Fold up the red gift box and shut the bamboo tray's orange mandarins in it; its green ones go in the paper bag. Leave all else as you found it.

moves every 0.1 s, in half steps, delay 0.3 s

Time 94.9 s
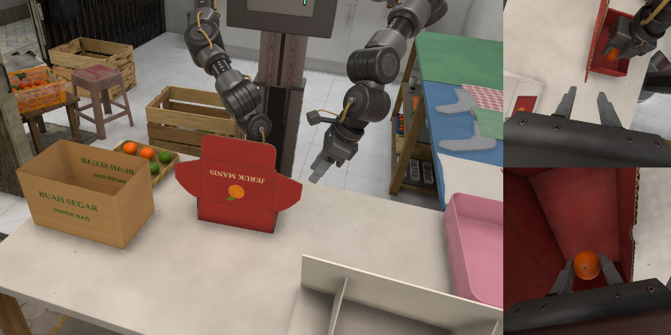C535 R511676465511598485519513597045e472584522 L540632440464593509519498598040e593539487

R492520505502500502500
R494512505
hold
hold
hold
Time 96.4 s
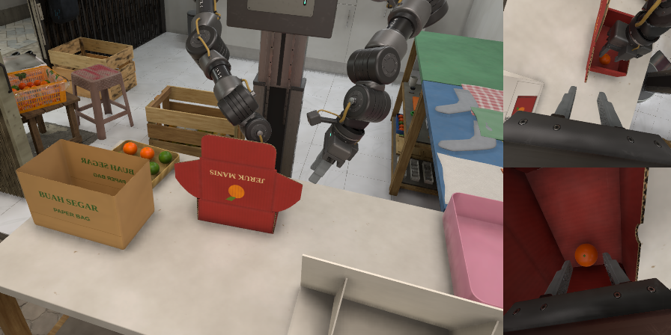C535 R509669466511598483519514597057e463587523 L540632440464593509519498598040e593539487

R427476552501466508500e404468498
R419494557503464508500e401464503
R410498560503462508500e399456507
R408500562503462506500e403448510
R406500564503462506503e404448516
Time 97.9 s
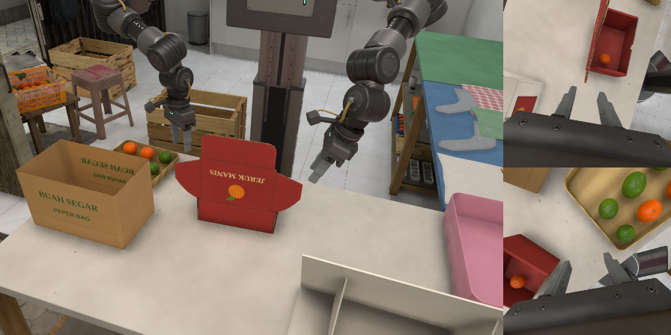C535 R445658508504600495432506573060e395567542 L540632440464593509519498598040e593539487

R417510557504462504500
R421518553504464504500e459486559
R434524544504470504500
R451526530504476502500
R472522518502486502500
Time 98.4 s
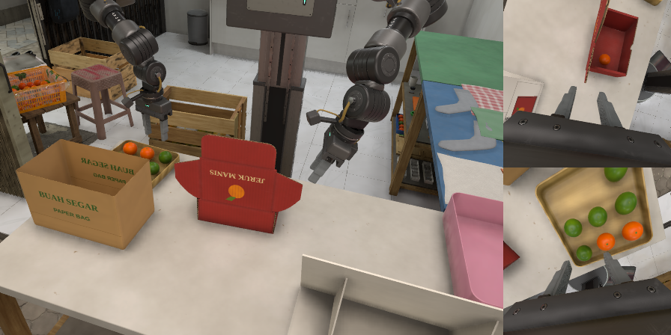C535 R423661523501600499411502546060e381564559 L540632440464593509519498598040e593539487

hold
R498500502500500500500
hold
hold
R500530498
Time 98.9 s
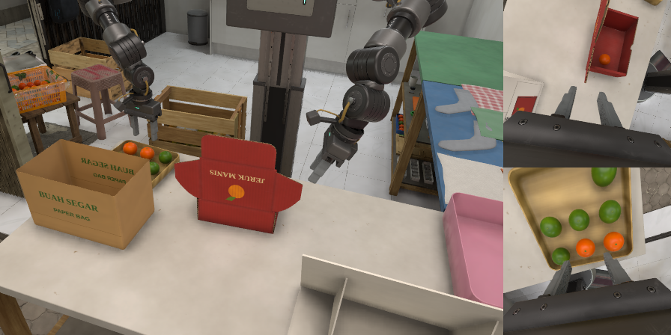C535 R416665527500600500407500536060e378564563 L540632440464593509519498598040e593539487

R498562496
R498578498
R498574498
R500558500
R502534500
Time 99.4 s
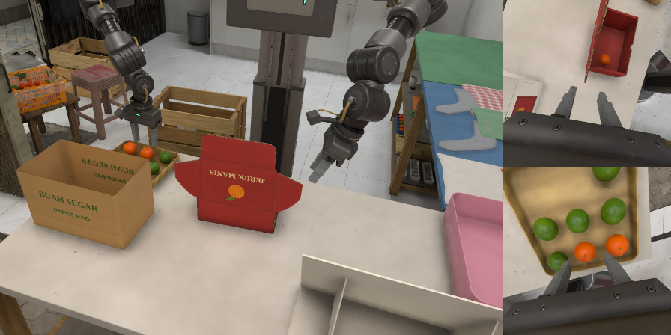C535 R416675527500600500407500536060e381570562 L540632440464593509519498598040e593539487

R500514502
hold
R500500500
R500500500500500500495
hold
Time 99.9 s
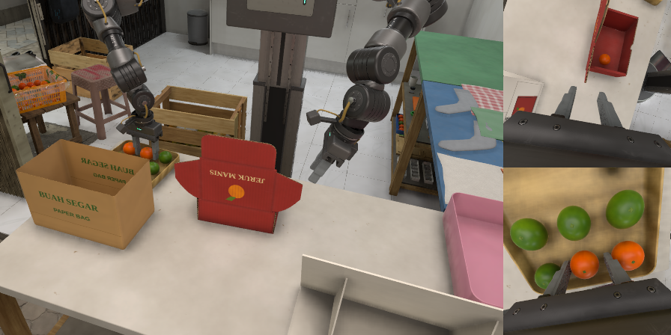C535 R415684527500600500407500536060e383575562 L540632440464593509519498598040e593539487

hold
R500500500500500500495
hold
R502500500500500500495
hold
R500500500500500500495
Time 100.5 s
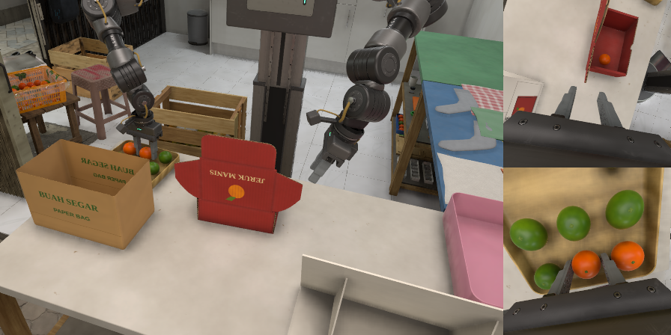C535 R415684527500600500407500536050e383575562 L540632440464593509519498598040e593539487

hold
R500500500500500500495
R500496500
R500478500500500500505
R500456500
R500432500
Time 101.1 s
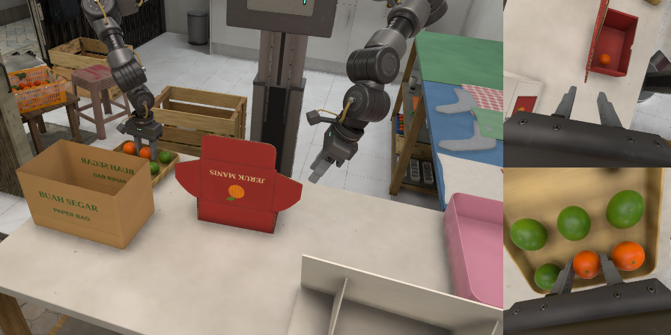C535 R416684527500600500407500536045e383575562 L540632440464593509519498598040e593539487

R500422502
R500446500
R500478500
hold
hold
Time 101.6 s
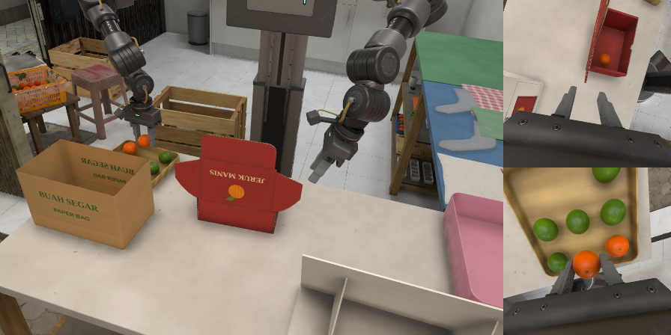C535 R416669527500600500407500536045e379567564 L540632440464593509519498598040e593539487

R511480493500502500500e501486488
R523460484498508500500e504478480
R539454471498520498500e511482471
R551462464498530498500e519490462
R562476455496536496500
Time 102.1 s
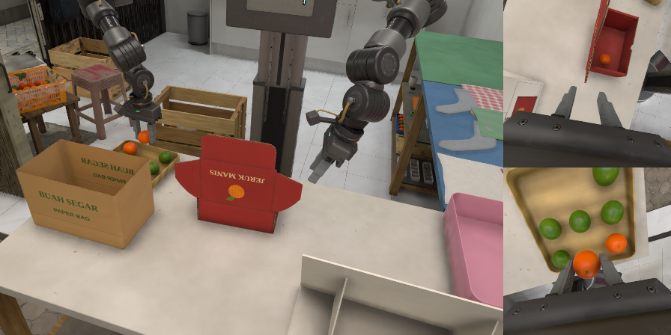C535 R418665525500600499408500539045e379565561 L540632440464593509519498598040e593539487

R571488450496538496500
R573494448496536496500
R577494444496536496500
R579494443496538496500
R579496443496538496500
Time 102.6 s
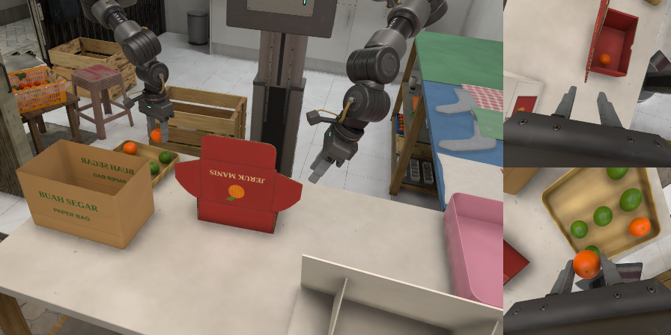C535 R434659514503600496424504565045e387566550 L540632440464593509519498598040e593539487

R579498443497538494500
R579498443497536494500
R579498443497536494500
R577498444497538494500e568506454
R579498445497538494500
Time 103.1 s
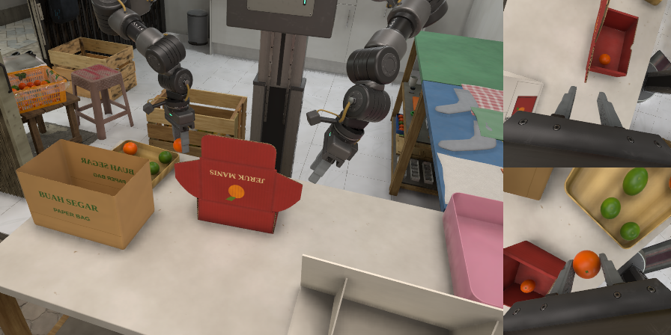C535 R454658499506600492450509586045e403570536 L540632440464593509519498598040e593539487

R579496443497536494500
R579498445499536492500
R577498444499538492500
R575500446499538492500
R571502448497536492500
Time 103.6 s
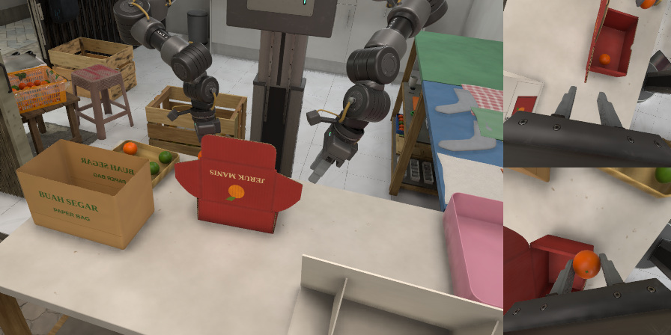C535 R475658485508599489482513598045e422572525 L540632440464593509519498598040e593539487

R565518449497536492500
R558540455499534492500
R545568462498522496500
R531586467
R518584477498500500500
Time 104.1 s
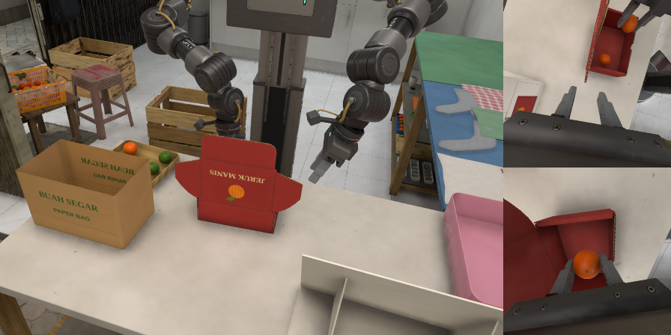C535 R493662471511598485516513598045e442577520 L540632440464593509519498598040e593539487

R509572487
R503552494
R498532498498500500512
R498516500
hold
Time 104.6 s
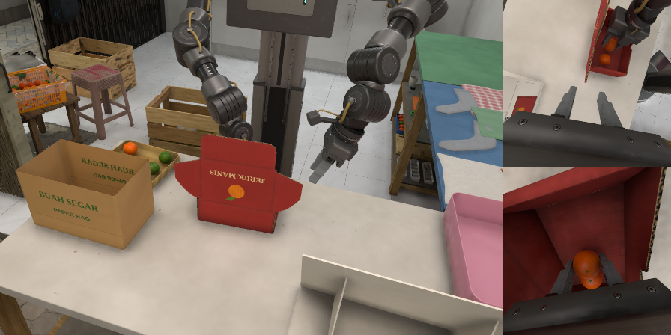C535 R498681466511598484519513597045e460585522 L541632440464593509519498598040e593539487

hold
hold
hold
hold
hold
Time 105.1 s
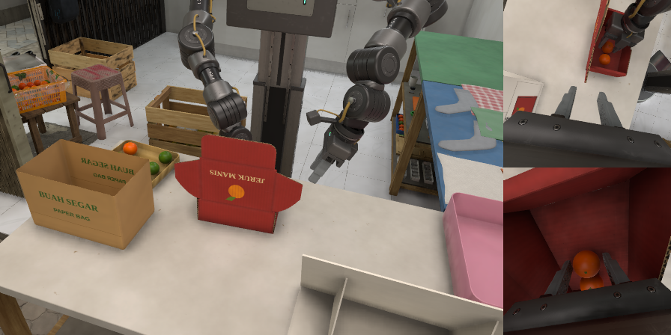C535 R498683466511598484519514597057e461586523 L540632440464593509519498598040e593539487

hold
R498476502502494504500
R497450506503486506500
R491422511505478506500
R482408523507476509500e446440479
R463408533505480506500
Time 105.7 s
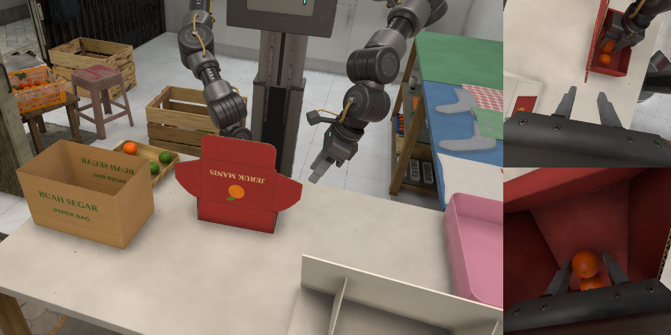C535 R498680466510598484516514598057e459583521 L540632440464593509519498598040e593539487

R446424543506486505500
R427452552504488504500
R414480561504490504500e400480519
R408496564504490502500e399480525
R406500562504490502500e401482534
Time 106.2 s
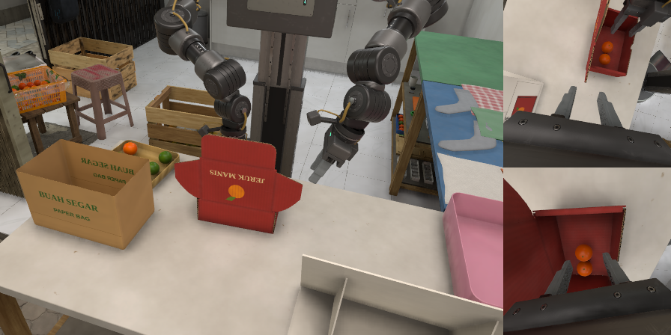C535 R490659473507599490499511599057e439572519 L541632440464593509519498598040e593539487

R406502562506490503500
R408502562506492503503
R408502562504492502500
R408502560504492502500
R409500558504490502500
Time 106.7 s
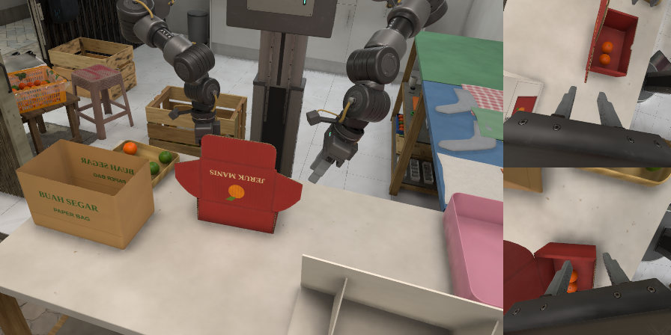C535 R466658489505600493490508599057e414569528 L540632440464593509519498598040e593539487

R408500560504490502500
R410502560502492502500
R408504560504492502500
R408504560504490502500e438482569
R408502560504490502500e442478569
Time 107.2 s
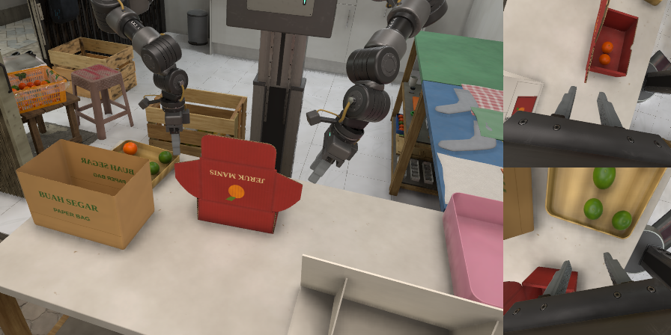C535 R442658504503600495482505598060e393567544 L540632440464593509519498598040e593539487

R409504558502492502500
R408508560504492502500
R413512559504490502500
R417518557504490502500
R432524544
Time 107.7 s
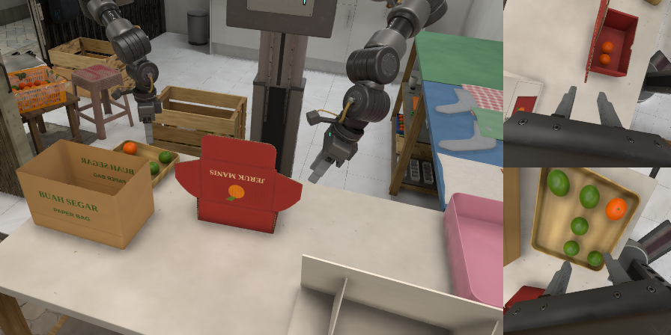C535 R418659519501600498474503597060e378563562 L540632440464593509519498598040e593539487

R453528530502496502500
R477520514
R494506503500498500500
hold
hold
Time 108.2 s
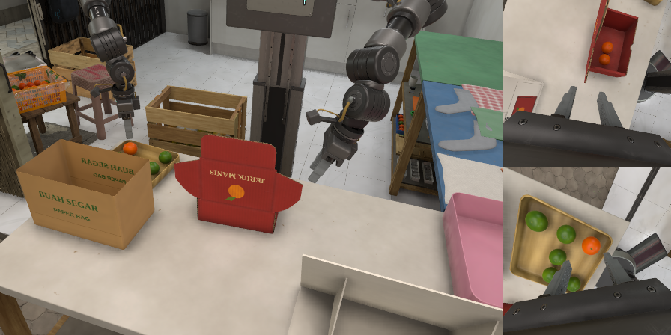C535 R400665531500600500468500595060e373563574 L540632440464593509519498598040e593539487

hold
hold
R500530498
R502558498
R502566500
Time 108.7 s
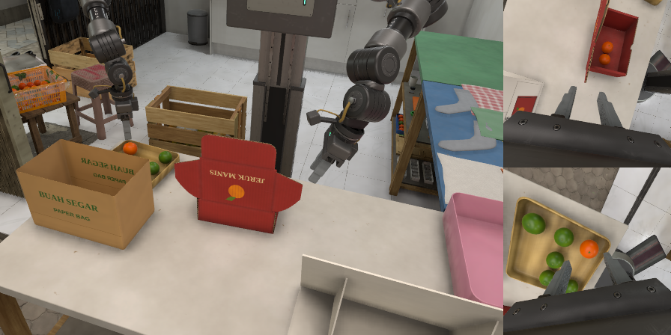C535 R400665531500600500467500595060e373563574 L540632440464593509519498598040e593539487

R500554500e513524487
R500540500
R500530500
R500524500
R500520500
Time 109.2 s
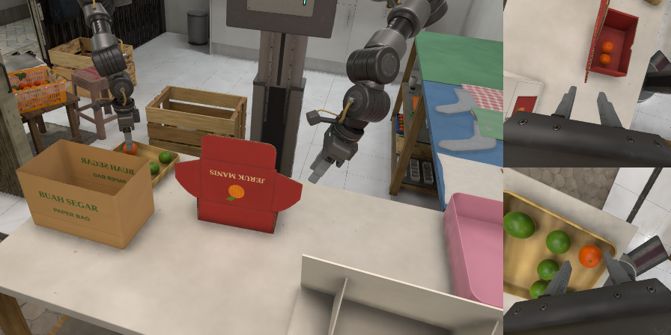C535 R400678531500600501467499595060e376570571 L540632440464593509519498598040e593539487

R500514500
R500510500
hold
hold
hold
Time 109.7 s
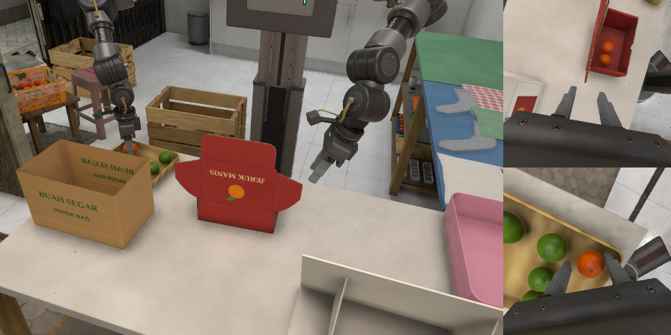C535 R400683531500600500467500595060e377573570 L540632440464593509519498598040e593539487

R500500500500500500495
hold
hold
R500500500500500500495
hold
R500500500500500500495
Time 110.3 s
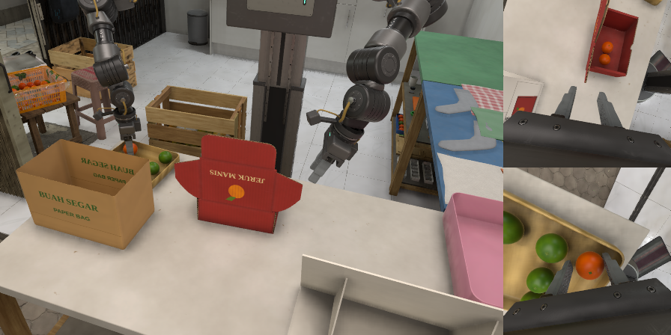C535 R400684531500600500467500595055e378573570 L540632440464593509519498598040e593539487

hold
R500498500500500500495
hold
R500500500500500500495
R500488502
